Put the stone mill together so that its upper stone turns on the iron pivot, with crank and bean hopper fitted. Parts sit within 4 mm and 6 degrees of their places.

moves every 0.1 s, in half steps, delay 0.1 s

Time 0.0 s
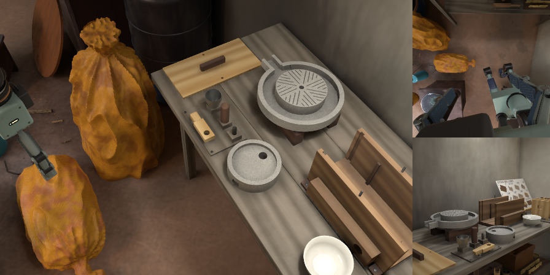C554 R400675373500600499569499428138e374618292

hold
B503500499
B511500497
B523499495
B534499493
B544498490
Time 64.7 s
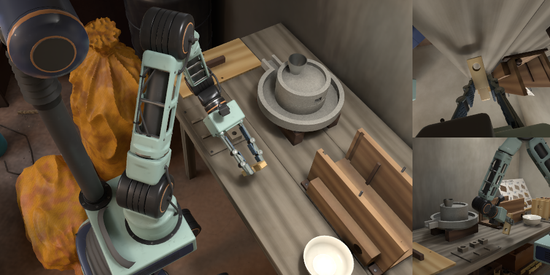C554 R523743409557541428578501562035e472637424

R492512496474490477500
R493516498476490476500
R495516497479490480500
R495514497481492481500e476564556
R497510499485496486500
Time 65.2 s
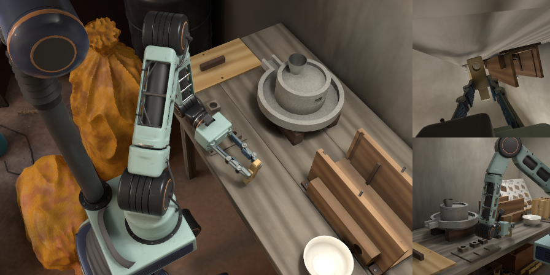C554 R521747409569511429572501570035e468655443

R500506500491498490500
R500504500497498497500
R499502498
R499500498500500500500
hold
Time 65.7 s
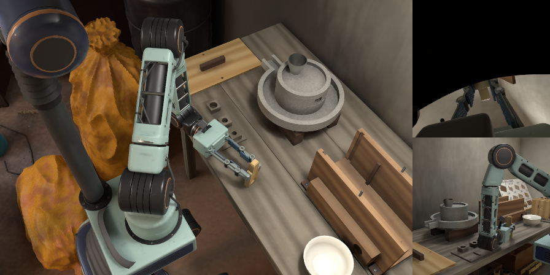C554 R521748409571503430570501571035e467660446

hold
R500504500
R500508500
hold
R500502500
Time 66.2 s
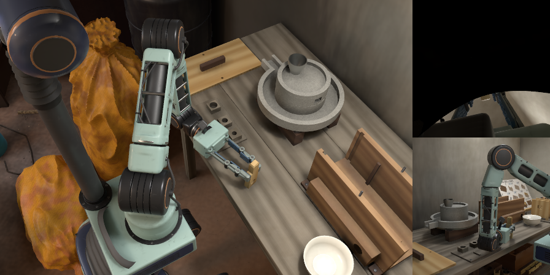C554 R521749409571503429571501571035e467661447

hold
hold
R500500500500500500529
hold
hold
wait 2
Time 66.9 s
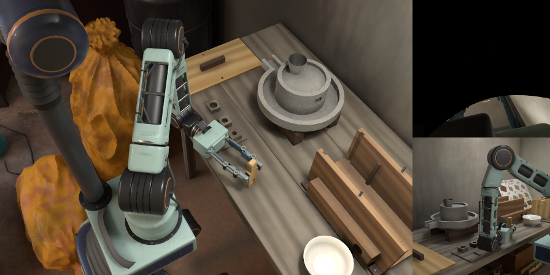C554 R521749409571503429571501571061e467661447

hold
R500500500504500505500
R502498499510500511500
R503494497518502517500
R503494497522502522500
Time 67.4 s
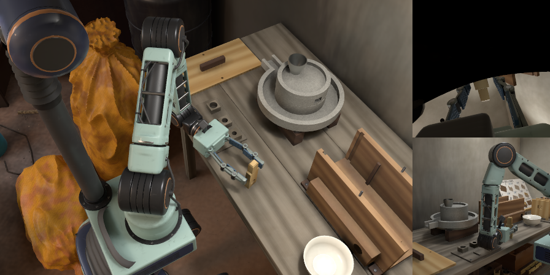C554 R521749409570510430571501571064e468654441

R503494497525500525500
R503496497526500527500
R501496497526500527500
R502498499525500525500
R502498499525502525500
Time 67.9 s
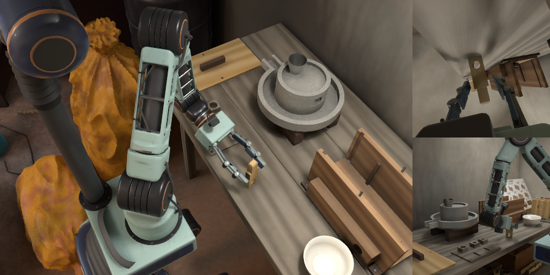C554 R522747408564543436570501571064e471634420

R503498497525502525500
R503498497525500525500
R503500497528500527500
R504500499526500527500
R503500497525500525500
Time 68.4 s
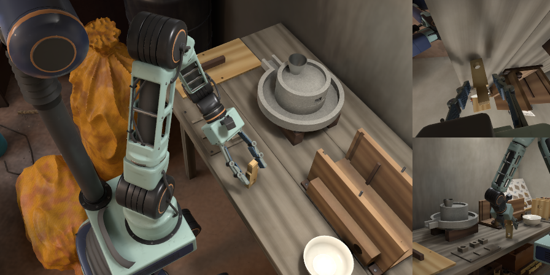C554 R523747407549572450571501571064e470623397

R503502497525500525500
R503504497525502525500
R503504497525502525500
R503502497525500525500
R504502494525500525500
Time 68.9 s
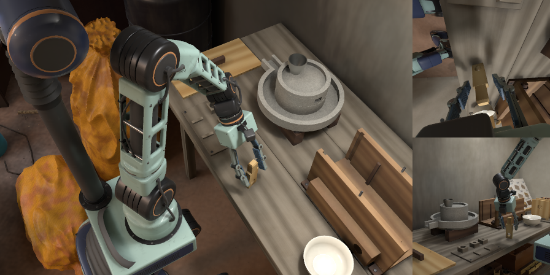C554 R523748406528591470571501570064e466619382

R505504496525500525500
R505504496525500525500
R504504494525500525500
R504506494525500525500
R504506494526500527500
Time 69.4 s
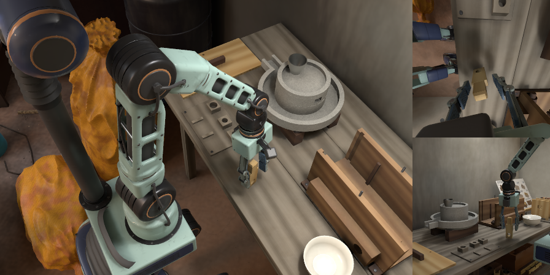C554 R524749405505600494571501570064e468619378

R503506495526500527500
R503506495525500525500
R501508497525498525500
R501508497525498525500
R503508497525500525500
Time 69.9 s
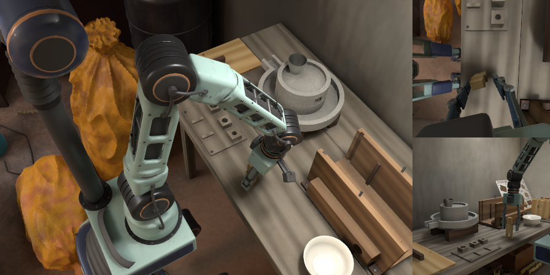C554 R525751404480596519571501571064e481622380

R501508496525500525500e570526507
R501508497526500527500e573530506
R501508497525500525500e577536498
R501510496525500525500e579540491
R501510497525500525500e578546487
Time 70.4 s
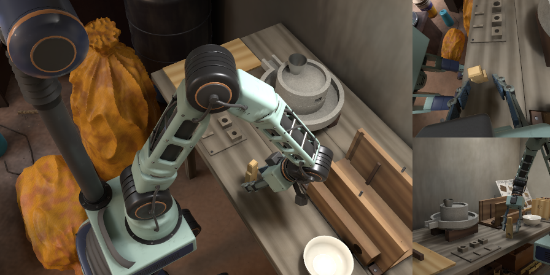C554 R526753404458581541571501571064e501630379

R502510499526502527500e577552485
R499510498526502527500
R499510498524500522500
R500508500518500517500
R500504500513500513500
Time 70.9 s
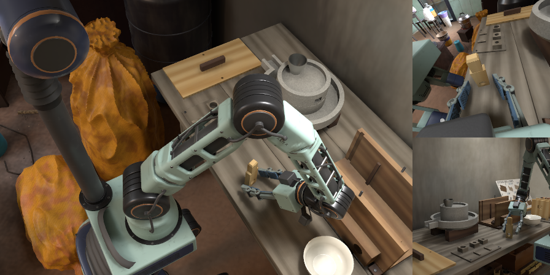C554 R526755403442558558571500571064e520644375

hold
hold
hold
R494498506500500500488
R485496513
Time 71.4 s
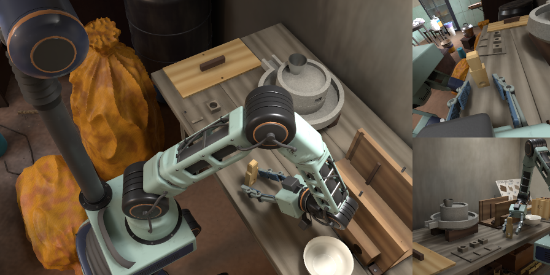C554 R526755403440553560571501571064e521646374

R483496518
R486496515
R492498509
hold
hold
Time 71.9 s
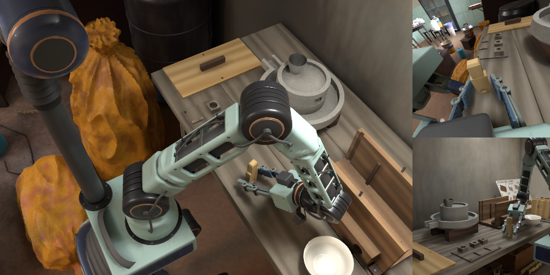C554 R523755407440553560571500571052e519644375

R500500500498500501460
R500500500498500501460
R500500500500500500460
R500500500500500500460
R500500500500500500490
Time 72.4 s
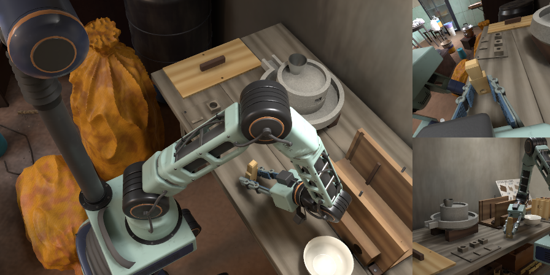C554 R523754407440553559571501571036e519644375

R500500500500500500490
R500498500500500500490
R500488500497500497500
R500474500494500494500
R504458501487500487500
R510448505482502483500
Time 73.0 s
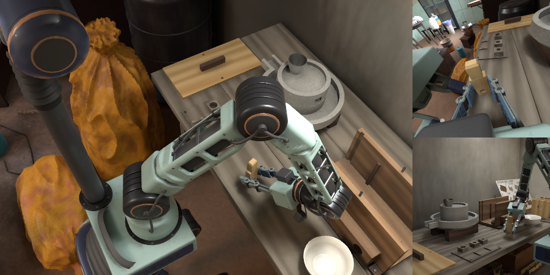C554 R523751407442557557571501571035e512638376

R520446508478504478500
R528450508476504476500
R534456508476506476500
R539464510476508476500
R542470514476508476500
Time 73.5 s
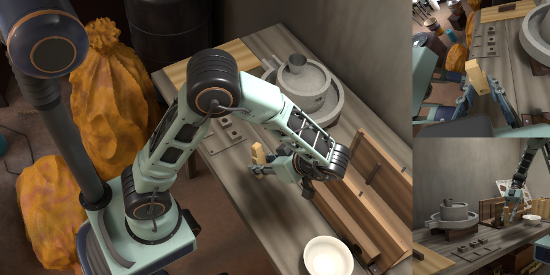C554 R530738409458580544574502567035e490625378

R541472516474508477500
R540476519474508477500
R542478520474506477500
R542482520474506479500
R543484522474508477500
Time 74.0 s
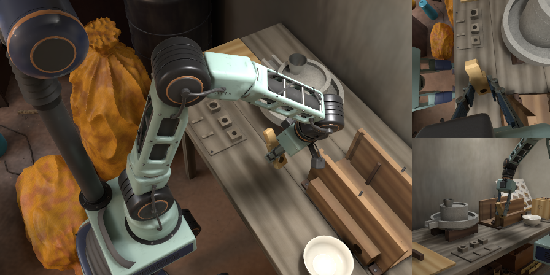C554 R541731413479595524579502561035e480622381

R544486526474508477500
R549486526472506480500
R551488528472506480500
R552490529472506480500
R553492533472506478500
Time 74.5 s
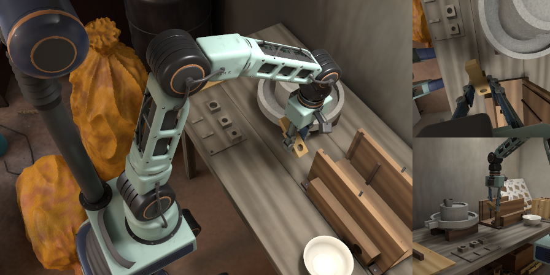C554 R554727420499600498583502556035e482624389

R555496535470506480500
R558498536470506480500
R563502538470506480500e530540579
R566506542470506480500
R567510543471504482500
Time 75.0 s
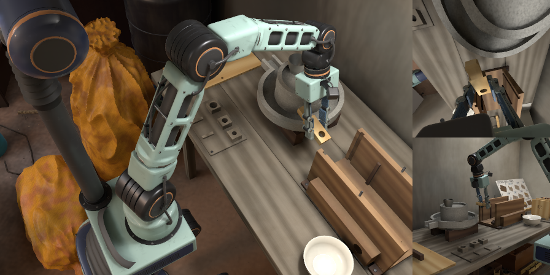C554 R570726429516594469587502550035e491634408

R560510535476502485500
R550508530481502487500
R533504519489502491500
R521504514492500494500
R510502505
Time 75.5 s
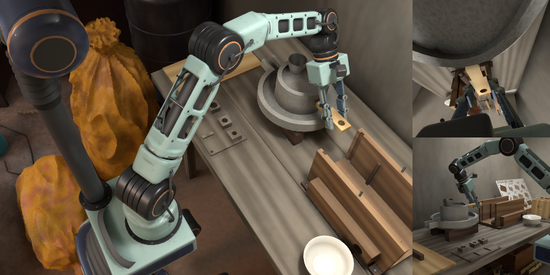C554 R584728437524584452588501547035e499647422

R503502501
hold
hold
R497504505503502501500
R494506513503504501500
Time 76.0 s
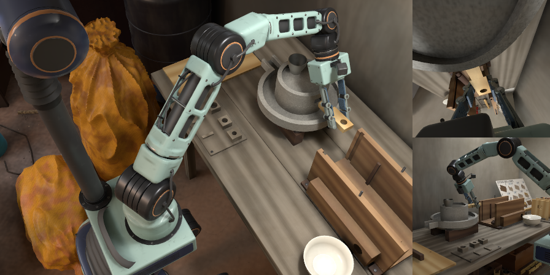C554 R585729438525584451588501547035e499648422

R491506518
R488504521
R488500521
R488500523
R488500527
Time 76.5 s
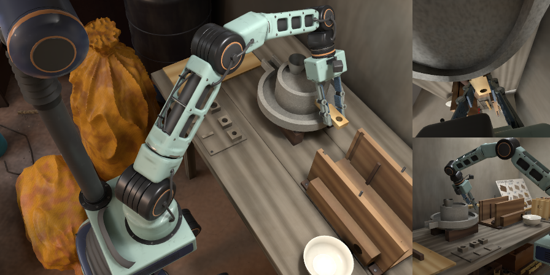C554 R582730443524584451589501546035e498650425

R487500525
R489500525
R490500522
R494500515
hold
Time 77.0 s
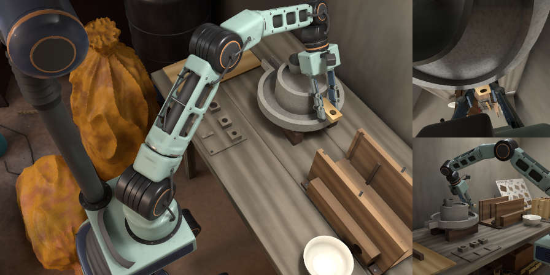C554 R579730448524584451589501546035e498651427

hold
hold
R500500506
R499500509
R499500509
R498500507
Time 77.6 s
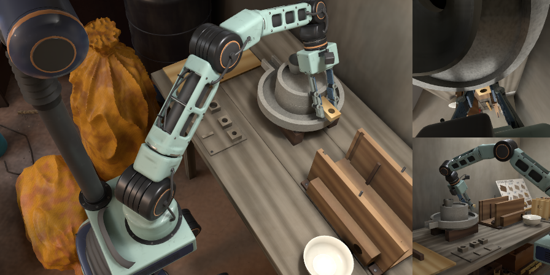C554 R579730449524584451589501546035e498652427

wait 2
R502500499
R504500494
R506500492
hold
R502500499500502500500
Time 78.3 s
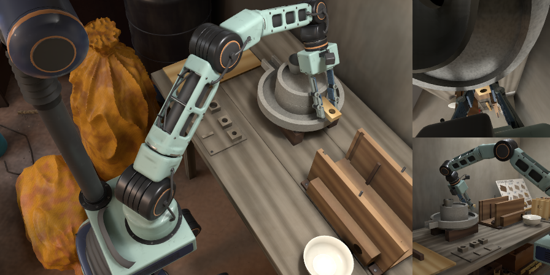C554 R579730448524584452589501546035e498651427

R500500500
hold
R499500504
R496500508
hold
R499500504
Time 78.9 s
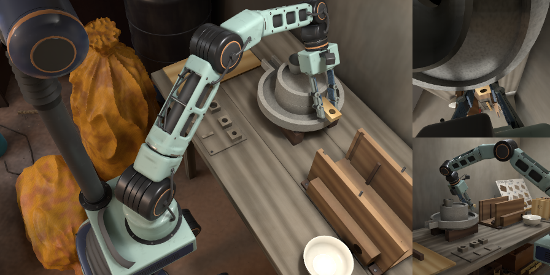C554 R579730449524584451589501545035e498652427

hold
hold
R501500502500500500540
R501500502500500500540
R500500500500500500540
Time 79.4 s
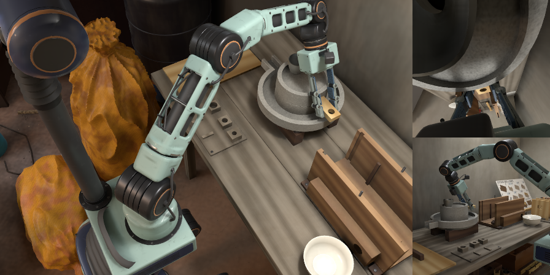C554 R579730449524584451589501545049e498652427

R500500500500500500540
R500500500500500500540
R500500500500500500532
hold
hold
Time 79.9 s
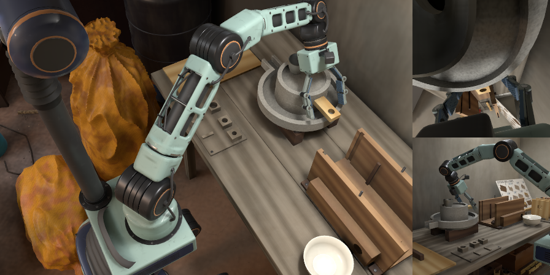C554 R579730449524584451589501545108e498652427

R499490498503500501500
R501468496505498503500
R505450488508502504500
R507442477513510506500
R508448466515520508500
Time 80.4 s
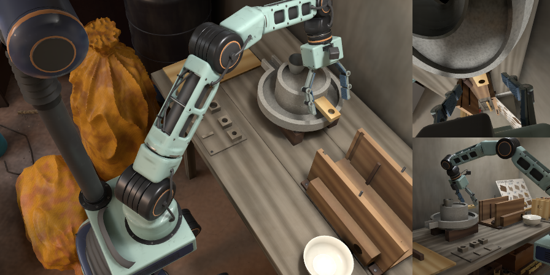C554 R579720447520588456590501543108e499648422

R507460458515528506500
R507478458512534505500
R509484457509536503500
R507490456507536502500
R505492458506536500500
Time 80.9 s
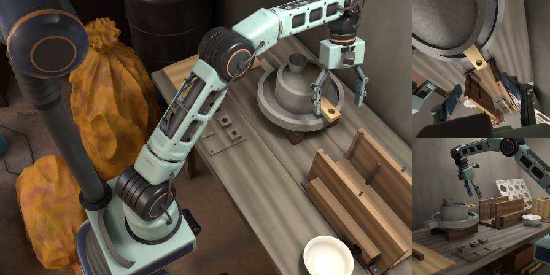C554 R581713435504593463599501514108e504646415

R504494461506536500500
R503498465506536500500
R504500467508536499500
R503500470508536499500
R501500472508536499500
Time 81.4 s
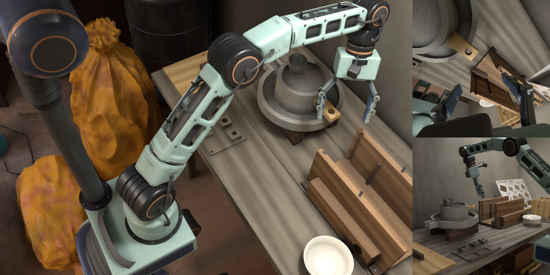C554 R582713426493595470598501479108e508645410

R502502474508536498500
R502502474506536498500
R500502475505536496500
R501504477505536496500
R501502477505536496500e499494492
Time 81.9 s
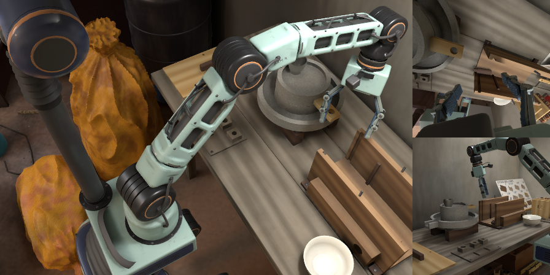C554 R582713419487597479585500447108e509644405

R500504475503536497500
R498504475503536497500
R499516471501534497500
R499538471502532499500
R496564476500526500500
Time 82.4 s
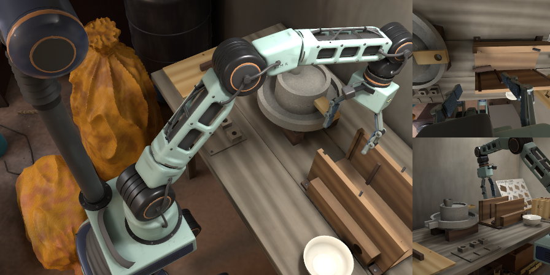C554 R582718412483598487563500422108e509642403

R491584480500516500500
R487594485
R486592488
R486580490
R489562493
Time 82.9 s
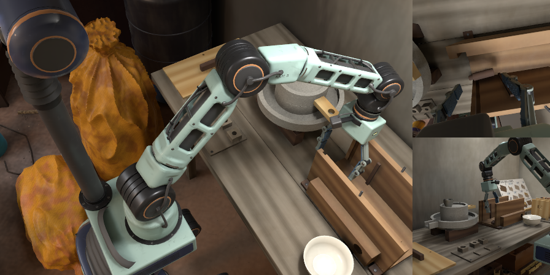C554 R579741408481597488557501418108e510644403

R492538496
R497514499
hold
R500500500
hold
R498508501
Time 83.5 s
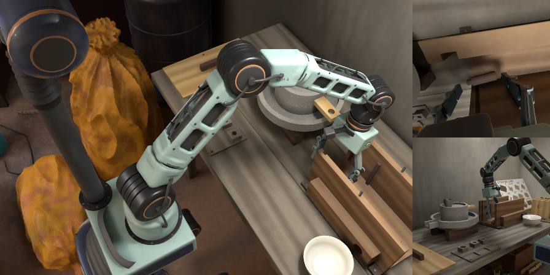C554 R578747407482598488557500418108e511645404

R497522499
R496534499
R495536497
R495530497e503510510
R497524497e503508510
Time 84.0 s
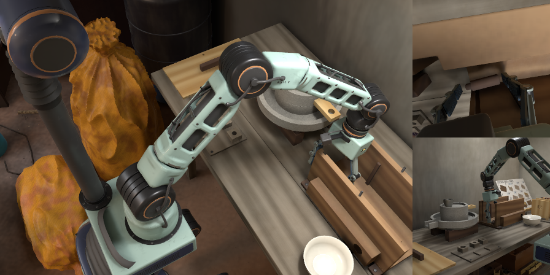C554 R577754407482598488557501418108e512647405

R497516497
R497508499
hold
hold
hold
R500496500
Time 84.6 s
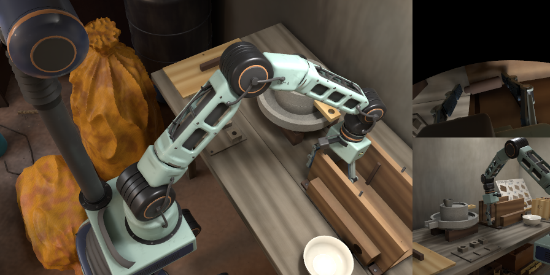C554 R576757407482598488557500418108e512647406

R500492500
hold
hold
hold
R500500500500500500460
R500500500500500500460
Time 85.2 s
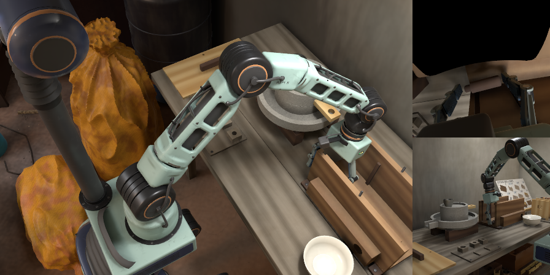C554 R576756407482598488557500418108e512647406

R500500500500500500460
R500500500500500500460
R500500500500500500490
R500500500500500500490
R503494501500500500490
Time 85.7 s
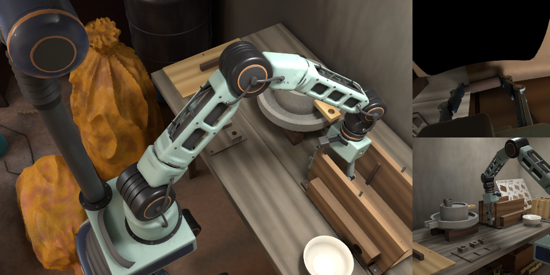C554 R576755407482598488557500418091e512647406

R505482503501500502500
R504468507
R502456514500502500500
R492446528500506500500
R481438544500508500500
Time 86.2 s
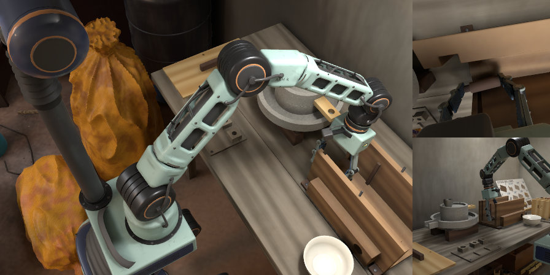C554 R577746410481598489555501417091e510644405

R472440557500508500500
R467444561500508500500
R458454560501508502500
R449464557501506502500
R435476540500506500500
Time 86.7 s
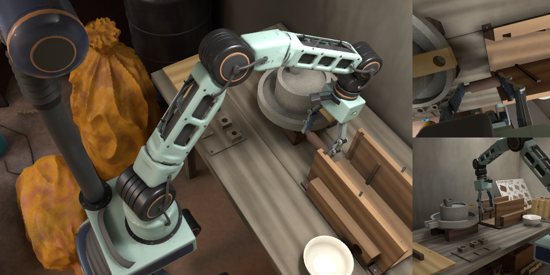C554 R566732426480598490549501413091e500638407

R423490508500504500500
R418502480
R422512467501502502500
R429526462
R431540462
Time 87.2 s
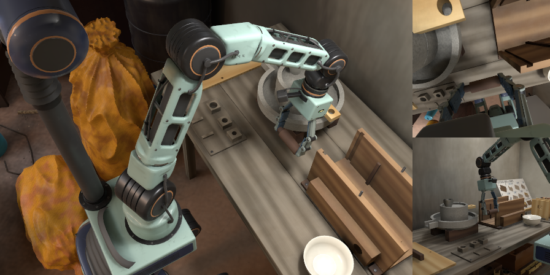C554 R545734422480598490547501412091e485628400

R438550465
R443560468
R451564472
R460566475e499504511
R471562482
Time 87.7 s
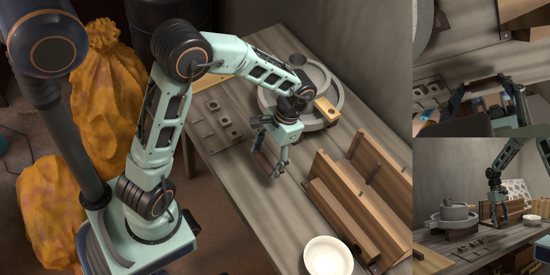C554 R531750414480597490547501412091e482626398

R482550489
R489532493
hold
R500502500
hold
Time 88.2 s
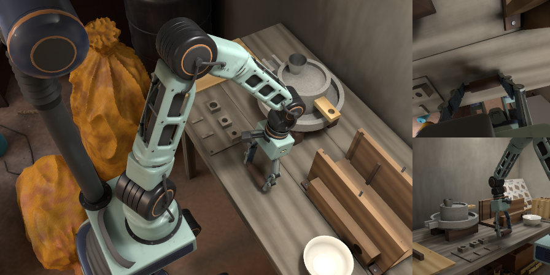C554 R528758412480597490547501412091e484627400

hold
R500504500
R500510500
R500514500
R500514500
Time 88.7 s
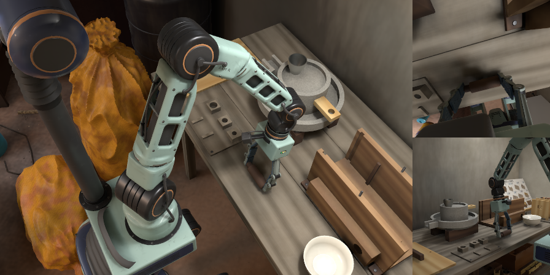C554 R528760412480597490547501412091e485628401

hold
R500502500
hold
hold
R500500500500500500515
hold
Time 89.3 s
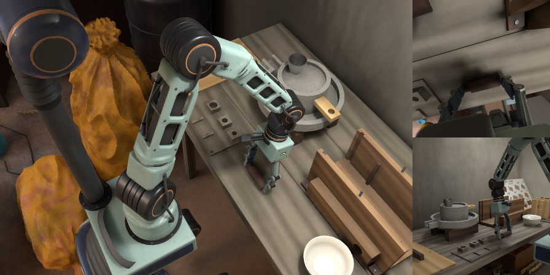C554 R528761412480597490547501412092e485629401

hold
hold
hold
hold
R500490500502498499500
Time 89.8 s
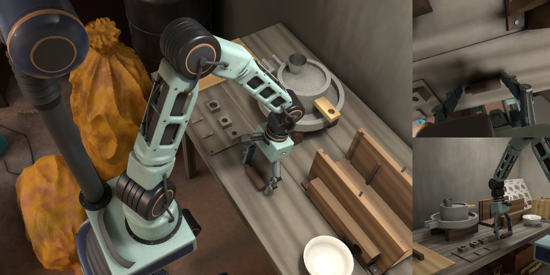C554 R528761412480597490547501412106e485629401

R500470500503496497500
R497458499504490492500
R496460499506482487500
R497466499510474484500
R499474496512472486500
